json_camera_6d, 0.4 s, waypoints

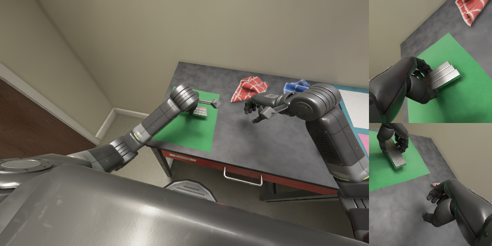R 266 -29 549, 1 52 85, -30 -81 50, 31, tips 15 24 124, 21 70 126, 4 70 126, -13 71 122, -28 72 109. L 37 -62 650, 0 52 85, -21 83 -51, 42, tips 15 -24 124, 21 -81 125, 5 -81 125, -13 -81 122, -28 -86 110. Base. Head 14 58. Camera 1409, 0 -52 -86
{"right": {"position": [0.266, -0.029, 0.549], "rotation": [-0.953, 0.262, -0.152, -0.303, -0.812, 0.499], "gripper": 0.031, "thumb": [0.015, 0.024, 0.124], "index": [0.021, 0.070, 0.126], "middle": [0.004, 0.070, 0.126], "ring": [-0.013, 0.071, 0.122], "little": [-0.028, 0.072, 0.109]}, "left": {"position": [0.037, -0.062, 0.650], "rotation": [0.977, 0.181, -0.111, -0.212, 0.834, -0.510], "gripper": 0.042, "thumb": [0.015, -0.024, 0.124], "index": [0.021, -0.081, 0.125], "middle": [0.005, -0.081, 0.125], "ring": [-0.013, -0.081, 0.122], "little": [-0.028, -0.086, 0.110]}, "base": [0.000, 0.000, 0.000], "head": [0.238, 1.009]}

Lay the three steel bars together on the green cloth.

{"right": {"position": [0.266, -0.029, 0.549], "rotation": [-0.953, 0.262, -0.152, -0.303, -0.812, 0.498], "gripper": 0.031, "thumb": [0.015, 0.023, 0.124], "index": [0.021, 0.070, 0.126], "middle": [0.004, 0.070, 0.126], "ring": [-0.013, 0.071, 0.122], "little": [-0.028, 0.072, 0.109]}, "left": {"position": [0.038, -0.091, 0.672], "rotation": [0.974, 0.190, -0.122, -0.225, 0.837, -0.499], "gripper": 0.027, "thumb": [0.017, -0.057, 0.112], "index": [0.020, -0.060, 0.121], "middle": [0.004, -0.070, 0.123], "ring": [-0.012, -0.076, 0.121], "little": [-0.028, -0.086, 0.110]}, "base": [0.000, 0.000, 0.000], "head": [0.238, 1.009]}
